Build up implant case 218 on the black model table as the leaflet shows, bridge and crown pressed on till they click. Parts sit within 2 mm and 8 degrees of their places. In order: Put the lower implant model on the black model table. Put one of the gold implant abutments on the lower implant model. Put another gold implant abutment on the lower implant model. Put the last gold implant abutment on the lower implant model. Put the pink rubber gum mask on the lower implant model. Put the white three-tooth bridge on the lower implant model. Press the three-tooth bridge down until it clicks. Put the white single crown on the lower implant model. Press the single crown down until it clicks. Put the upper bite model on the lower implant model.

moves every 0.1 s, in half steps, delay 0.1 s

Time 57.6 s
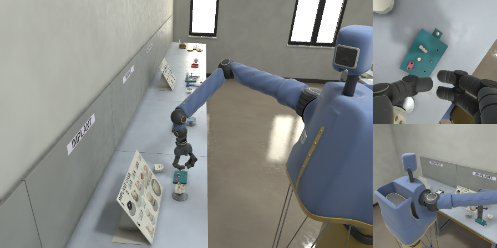C527 R508764621515599507587484547005t500486658i515513660m485514659e567620671

R503540514489442489500e481522486
R501550510491456491500
R505558508494472496500e490552495
R504548502496486498500
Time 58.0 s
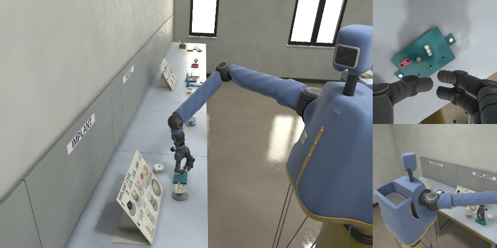C527 R508773624520598506562482576005t500486658i515513660m485514659e563623669

R504534500
R500512498
R502502496
hold
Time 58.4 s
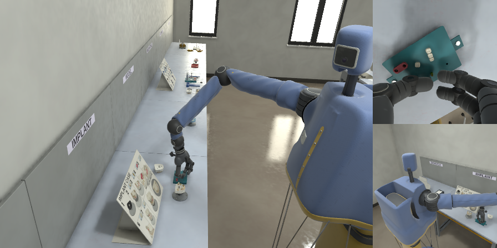C527 R509780625521598506559482579005t500486658i515513660m485514659e562630668

hold
R502506496502498502500
R502514496
R502516496
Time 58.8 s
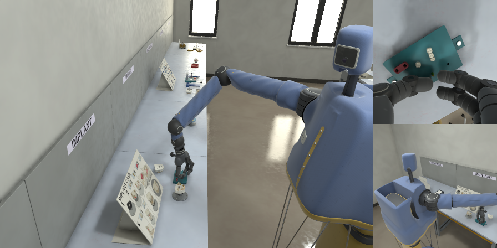C527 R509781624520598507559483579005t500486658i515513660m485514659e562630668

R502510498
R502504498
R502500498t500499501m500500501
hold
hold
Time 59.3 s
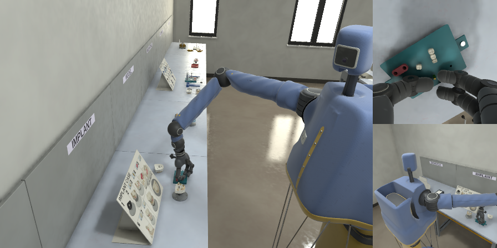C527 R509783624520598507559483579005t500486657i515513660m485514660e561631667

Rt500498502
R504500500
hold
hold
Rt500497502
Rt500497503
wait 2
Rt500503501i500495500m500495499
Rt500504501m500495500
Rm500495500
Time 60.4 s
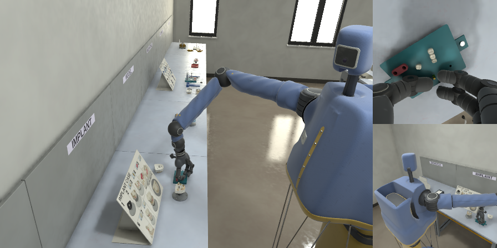C527 R509783624519598507559483579004t500486658i515512660m485513660e562631667

Rt500503501i500496500m500496500
Rt500499500i500499500m500499499
Rt500499500
Rt500500499i500499500m500499500
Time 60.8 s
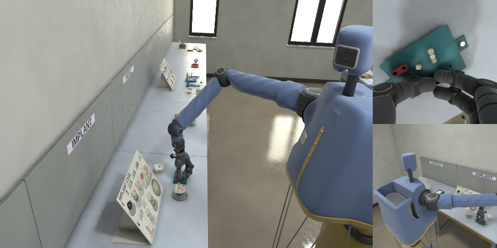C527 R509783624519598507559483579000t500490658i515508660m485508660e562631667

R504498498t500501500m500499500
hold
R502496498
hold
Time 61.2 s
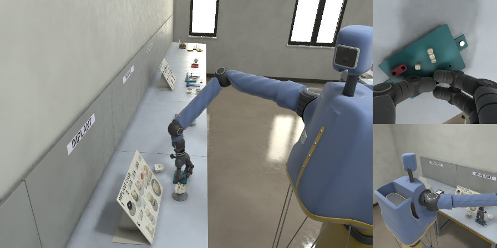C527 R509784624520598507559483579000t500490657i515507659m485507660e562631667

hold
R502496498
hold
R502494498
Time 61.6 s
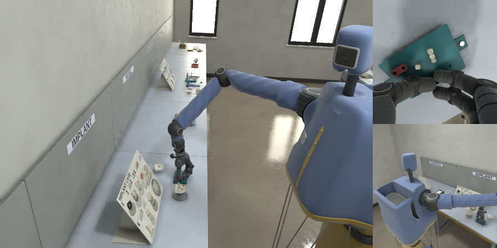C527 R509783624520598507559483579000t500490658i515507660m485507660e562631667

hold
R502494498
R502494498i500499499
R502492498
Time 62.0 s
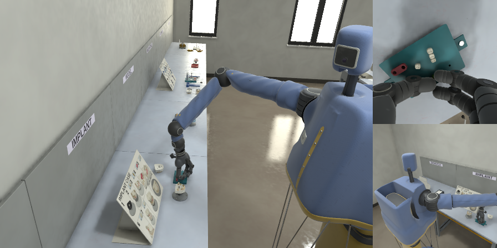C527 R509783624520598507559483579000t500490658i515508660m485507660e562631667

R502490498
R502490498
R502490496i500499500
R502490496
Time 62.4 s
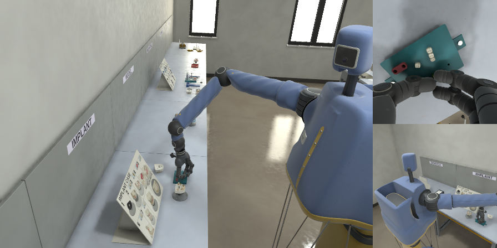C527 R509782624520598507559483579000t500490658i515507659m485507660e562631668

R500490498
R500492498
hold
R502496498
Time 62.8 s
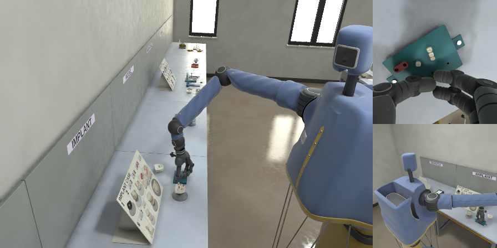C527 R509780624520598507559483579000t500490658i515507660m485507660e562630668

hold
hold
R502480498
R502458498
R502438494
